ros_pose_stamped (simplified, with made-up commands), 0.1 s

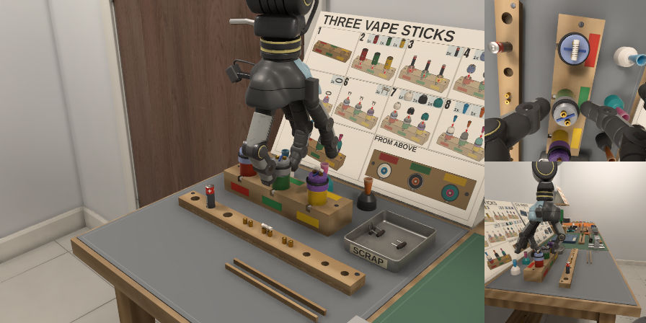R 670 206 78, 0 1 -100, 98 18 1, 38, tips 0 -32 176, 30 100 174, 0 30 178, -30 100 174. Camera 145 -393 448, 54 73 -42, 79 -61 -3
pose: {position: {x: 0.6699, y: 0.2057, z: 0.0776}, orientation: {x: -0.640, y: -0.769, z: -0.004, w: 0.000}}
gripper: {position: 0.0385}
thumb: {thumb_x: 0.0000, thumb_y: -0.0317, thumb_z: 0.1759}
index: {index_x: 0.0303, index_y: 0.0997, index_z: 0.1735}
middle: {middle_x: 0.0000, middle_y: 0.0300, middle_z: 0.1780}
ring: {ring_x: -0.0303, ring_y: 0.1004, ring_z: 0.1737}

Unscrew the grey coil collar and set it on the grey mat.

pose: {position: {x: 0.6701, y: 0.2058, z: 0.0774}, orientation: {x: -0.785, y: -0.619, z: -0.004, w: 0.000}}
gripper: {position: 0.0417}
thumb: {thumb_x: 0.0000, thumb_y: -0.0336, thumb_z: 0.1758}
index: {index_x: 0.0303, index_y: 0.1160, index_z: 0.1642}
middle: {middle_x: 0.0000, middle_y: 0.0316, middle_z: 0.1780}
ring: {ring_x: -0.0303, ring_y: 0.1164, ring_z: 0.1637}
